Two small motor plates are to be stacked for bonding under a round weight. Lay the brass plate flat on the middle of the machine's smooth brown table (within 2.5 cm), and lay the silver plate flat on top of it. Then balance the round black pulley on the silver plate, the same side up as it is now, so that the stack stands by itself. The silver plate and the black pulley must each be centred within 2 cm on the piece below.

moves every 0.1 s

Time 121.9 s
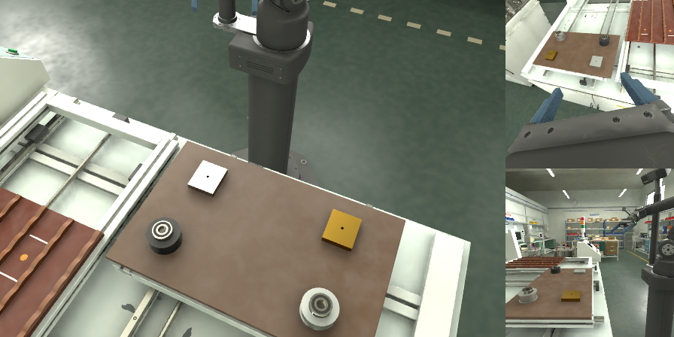C553 R486623438496557418400492499110

R500500500500500500490
R504503494501498500500
R510508484502494500500
R516514472503489500500
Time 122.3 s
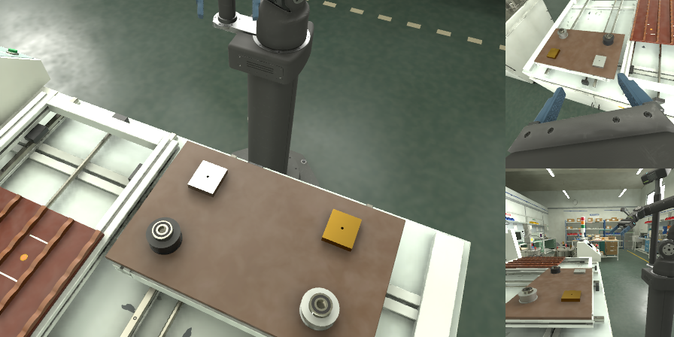C553 R488625434501559419401492494100

R521518463504486500500
R524521459504485500500
R525521459504485501500
R526522459505484501500
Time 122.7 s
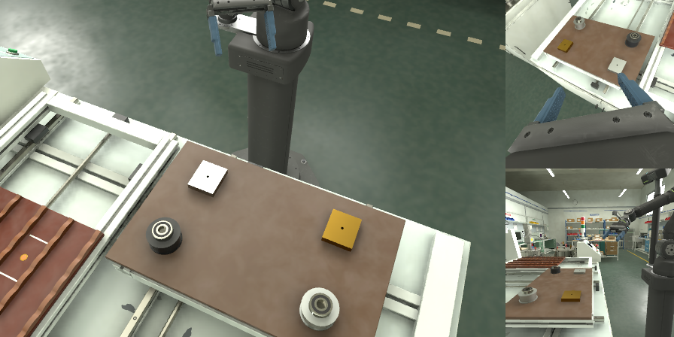C553 R497633419515563424404492475100

R526521458505484500500
R525521459504485500500
R525521460503485501500
R525521459503485501500
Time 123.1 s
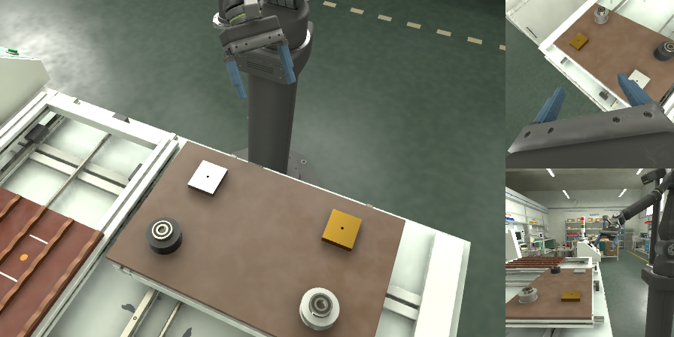C553 R509643399532569435413494451100

R525522459503486501500
R525522459503486500500
R525522459503485500500
R524522459503485501500
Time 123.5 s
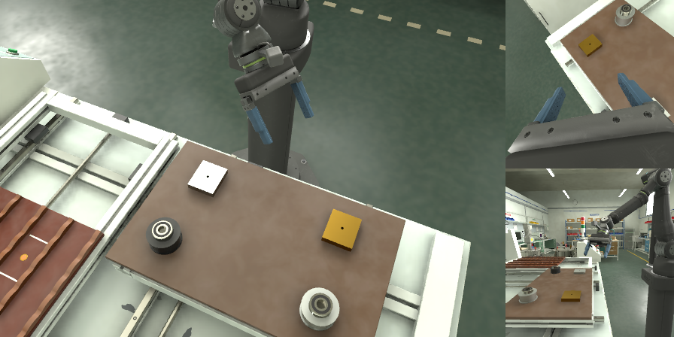C553 R519652382544572447426496433100

R524522460503485501500
R525522460502486501500
R524522461502486500500
R523522462502486500500
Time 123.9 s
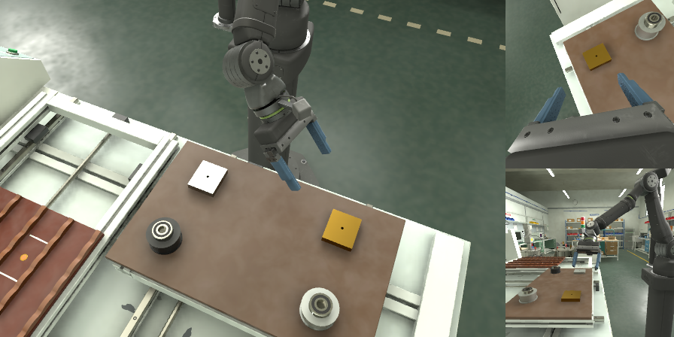C553 R530662364553575461442498419100

R522520464502487501500
R521518467501489501500
R516515473501491500500
R512512479501493500500
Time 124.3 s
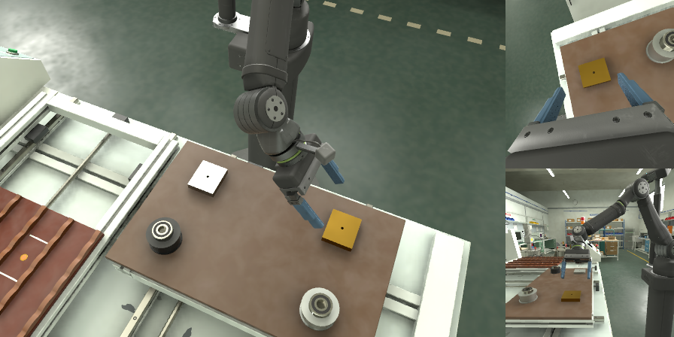C553 R538670351558576471456500410100

R508508486500495500500
R505504493
R502502497500499500500
hold
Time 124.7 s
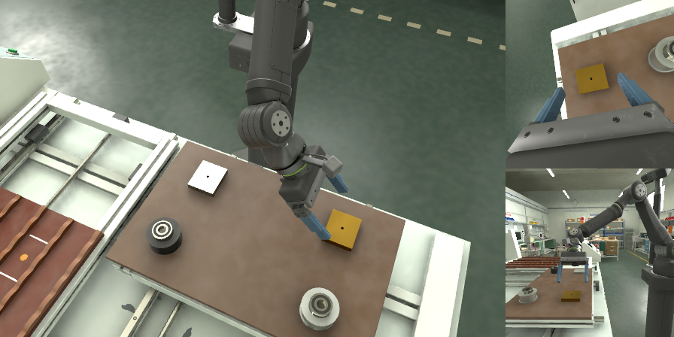C553 R539671349559577473459500409100

hold
R501501499
R506509497
R511518495
R513522494500501500500
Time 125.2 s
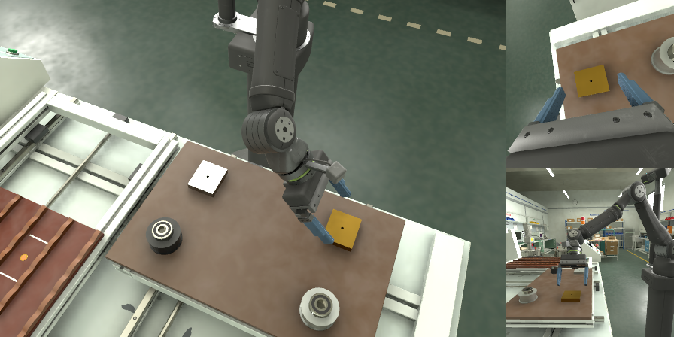C553 R542675347559577474459500409100

R511521494500501500460
R509516496500500500460
R505512498500500500460
R502506499
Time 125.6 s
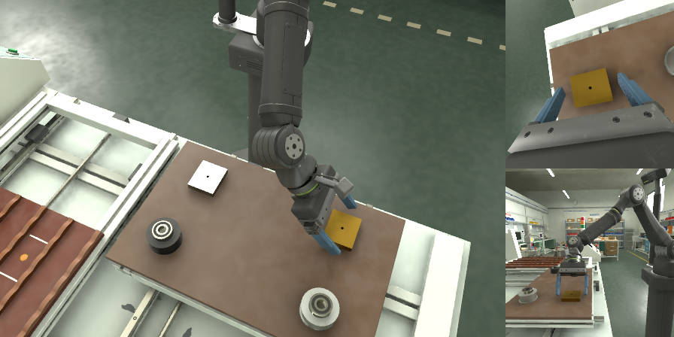C553 R546682346558577473458500409092

R500503500500500500460
R500500500500500500460
R500500500500500500490
R500500500500500500490
R500500500500500500490
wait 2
R495492500
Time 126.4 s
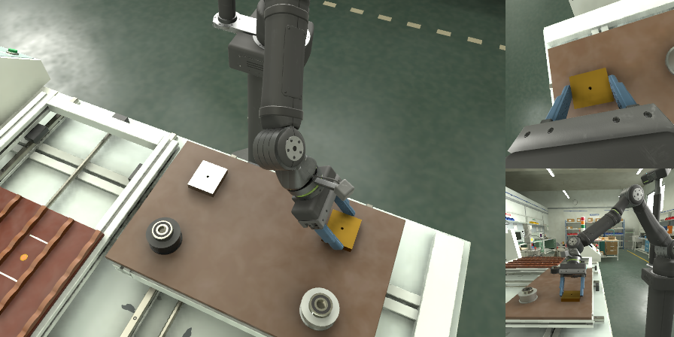C553 R546683345558577473458500409070

R487484499500502500500
R473480497499505500500
R461483496499509500500
R452489495500512499500
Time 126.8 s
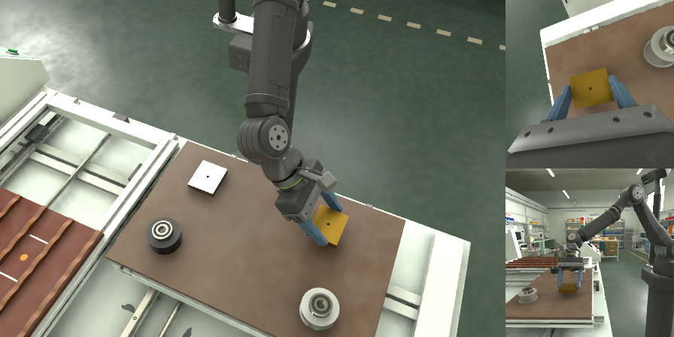C553 R535677345556577469452500412070

R450494494500514499500
R452499494500514500500
R457501495500513500500
R462504496500510500500
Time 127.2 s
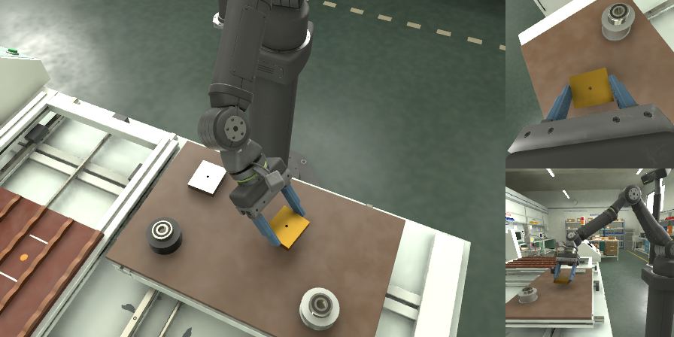C553 R515676342550576458435501424070

R469504498500507500500
R479504498499504500500
R486503498499503500500
R493502499
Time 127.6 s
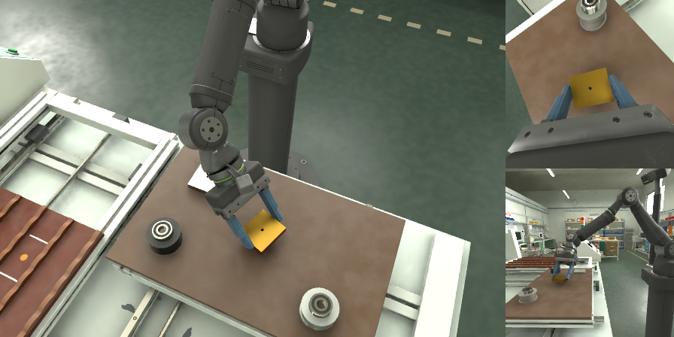C553 R506678342547576455430500428070

hold
hold
hold
R501505501501500500500
R501510501
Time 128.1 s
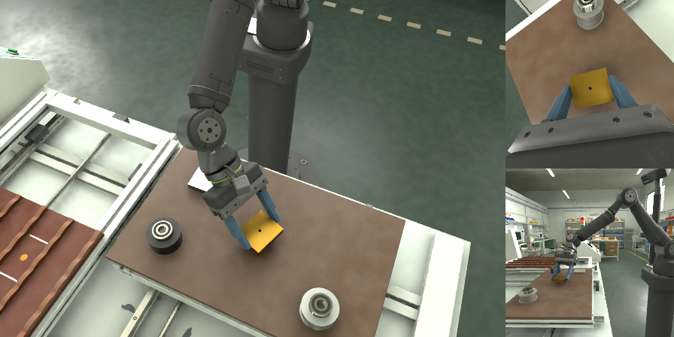C553 R505679342546576455429500429070

R500510500
R500507500500500501530
R500504500
hold
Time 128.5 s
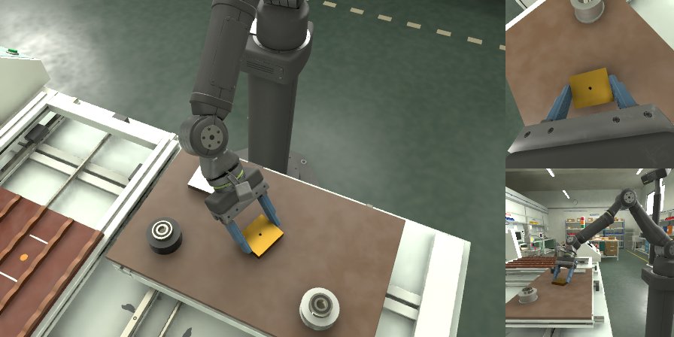C553 R505683342545577455429500429070

hold
hold
hold
hold
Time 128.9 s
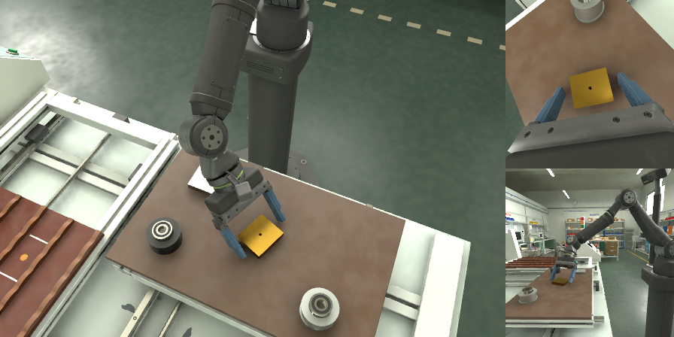C553 R505683342545577455429500429100

hold
R494489506
R487478514500499500500
R476476525500495500500
R468481534500491500500
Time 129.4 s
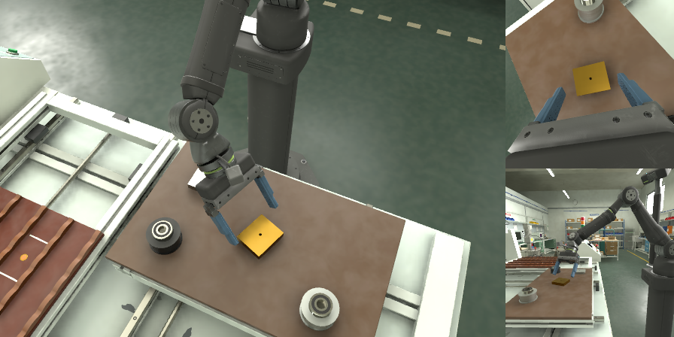C553 R499676348546577456432500427100

R463486540500488500500
R462490543501486500500
R463495541501485500500
R463497541500486500500
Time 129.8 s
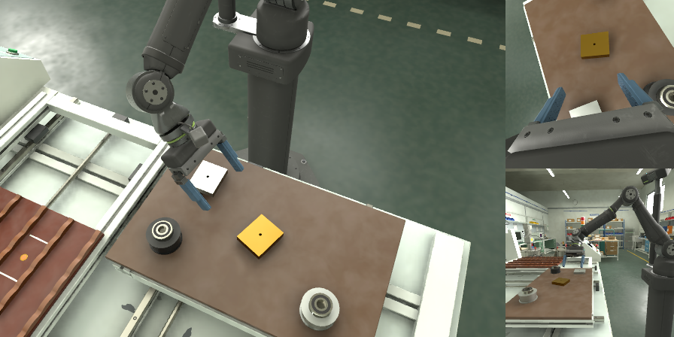C553 R484671365554577466446500416100

R468500536500488500500
R474502529501491500500
R481503520501495500500
R487503513501497500500
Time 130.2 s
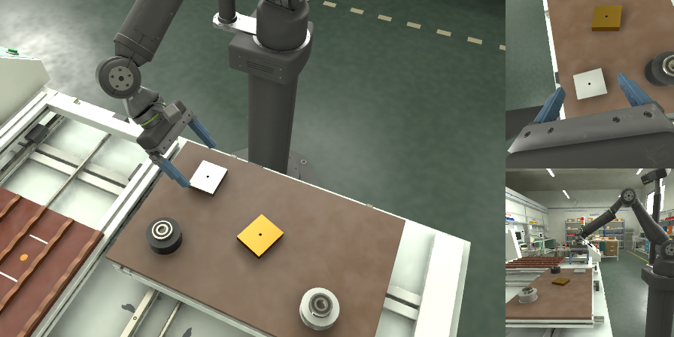C553 R473671378558577473458500409100

R494502507
hold
hold
hold
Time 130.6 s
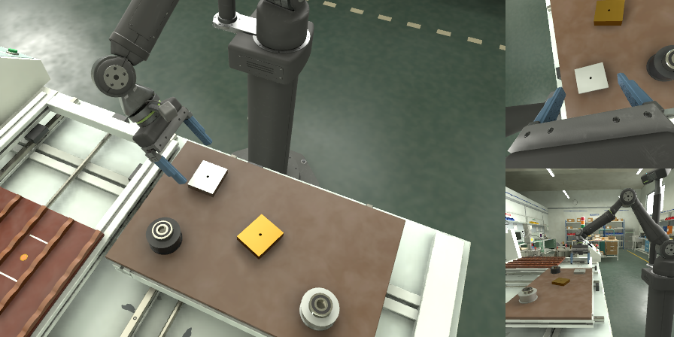C553 R471672380558577474459501409100

R506509497500500501500
R512517494
R514521494
R512520495499501501460
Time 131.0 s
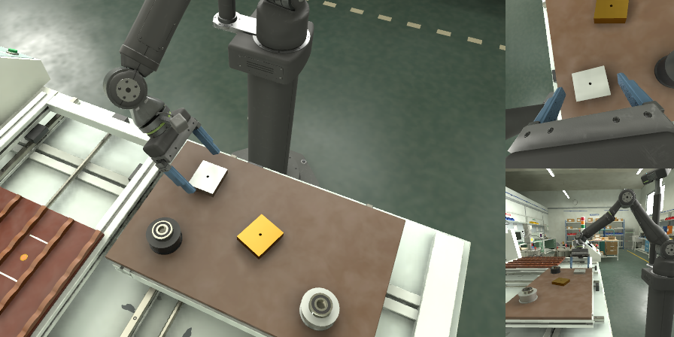C553 R475679377557578474459500409100

R509516496499501500460
R505511498500500500460
R501506499
R501502500500500500460
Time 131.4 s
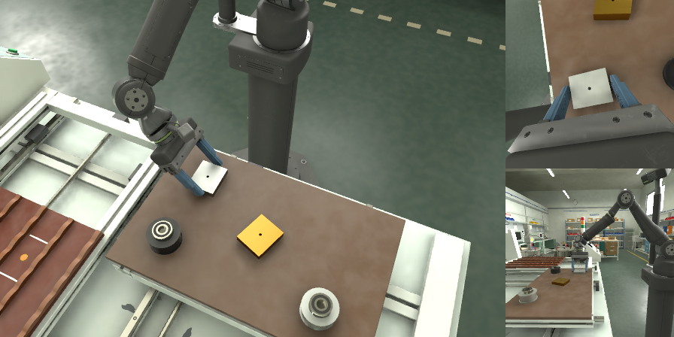C553 R477683376557578474459500409075

R500500500500500500460
R500500500500500500490
R500500500500500500490
R500500500500500500490
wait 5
R503490497
R508480491500502500500
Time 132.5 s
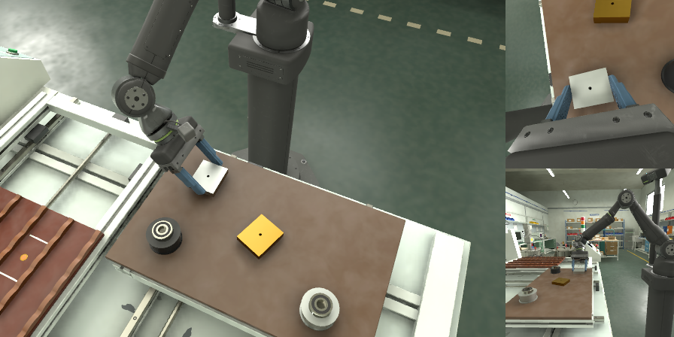C553 R478680376557578474458500409069

R517476479500505500500
R525479468500509500500
R531485461500512500500
R533491459499514500500
